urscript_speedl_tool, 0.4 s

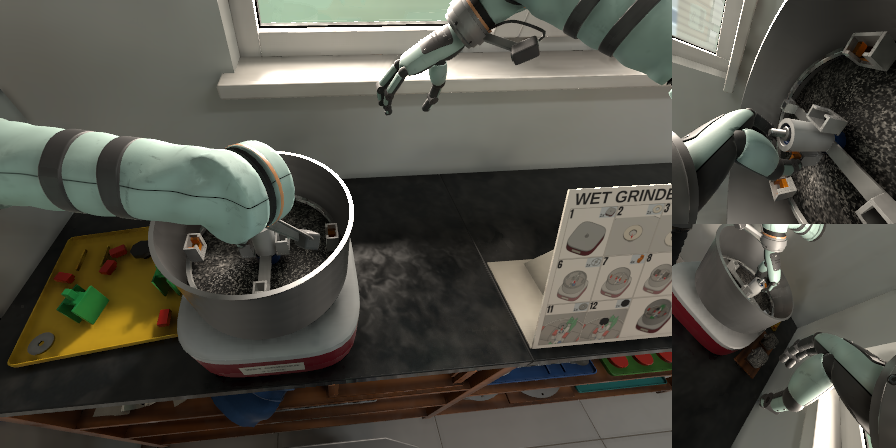R 119 228 452, -2 98 21, -100 0 -9, 50, tips 12 8 104, 18 70 105, 4 71 105. L -137 343 279, -34 94 -3, 9 0 -100, 12, tips 12 -22 105, 12 -56 105, 5 -38 53. Base. Camera 559, 1 76 66, 100 -1 0

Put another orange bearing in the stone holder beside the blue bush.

speedl(in_tool([0.000, 0.000, 0.000, 0.00, 0.00, 0.00]), a=5) # right
rq_move(95) # right
set_thumb([0.000, 0.000, 0.000]) # right
set_index([0.000, 0.000, 0.000]) # right
set_middle([0.000, 0.000, 0.000]) # right
speedl(in_tool([-0.006, -0.001, -0.017, 0.00, 0.00, 0.00]), a=5) # left
rq_move(199) # left
set_thumb([0.000, 0.011, 0.000]) # left
set_index([0.000, -0.013, 0.000]) # left
set_middle([0.000, 0.000, 0.000]) # left
set_base([0.000, 0.000, 0.000])
